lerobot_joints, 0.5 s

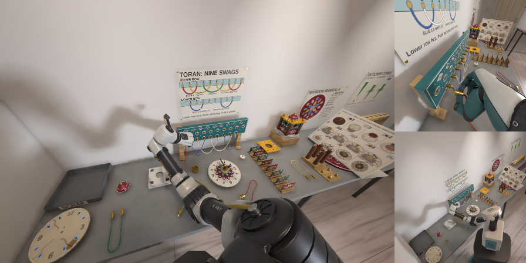R joints 34 10 80 -40 -101 114, 533 -445 216, 45 -28 -85, -51 -86 1, 1, tips 17 34 106, 18 57 108, 6 45 63, -10 43 56, -22 42 51. Torso joints 417. Base. Head -45 35. Camera 57 -66 717, 58 -58 -58, -71 -71 0
{"j1.pos": 33.9, "j2.pos": 9.8, "j3.pos": 80.1, "j4.pos": -40.2, "j5.pos": -101.1, "j6.pos": 113.7, "grip.pos": 1, "thumb_x.pos": 17.3, "thumb_y.pos": 34.2, "thumb_z.pos": 106.1, "index_x.pos": 18.4, "index_y.pos": 56.5, "index_z.pos": 108.4, "middle_x.pos": 6.3, "middle_y.pos": 44.6, "middle_z.pos": 62.9, "ring_x.pos": -10.0, "ring_y.pos": 43.4, "ring_z.pos": 55.9, "little_x.pos": -21.9, "little_y.pos": 41.8, "little_z.pos": 51.0, "t1.pos": 417.5, "forward.pos": 0.0, "left.pos": 0.0, "turn_left.pos": 0.0, "pan.pos": -44.9, "tilt.pos": 35.0}

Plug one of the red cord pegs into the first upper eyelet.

{"j1.pos": 36.6, "j2.pos": 9.6, "j3.pos": 74.6, "j4.pos": -38.8, "j5.pos": -99.1, "j6.pos": 114.5, "grip.pos": 0, "thumb_x.pos": 18.0, "thumb_y.pos": 44.0, "thumb_z.pos": 102.0, "index_x.pos": 20.2, "index_y.pos": 46.9, "index_z.pos": 102.9, "middle_x.pos": 6.3, "middle_y.pos": 44.6, "middle_z.pos": 62.9, "ring_x.pos": -10.3, "ring_y.pos": 42.8, "ring_z.pos": 56.0, "little_x.pos": -21.4, "little_y.pos": 41.4, "little_z.pos": 51.0, "t1.pos": 417.5, "forward.pos": 0.1, "left.pos": 0.0, "turn_left.pos": 0.0, "pan.pos": -44.9, "tilt.pos": 35.0}
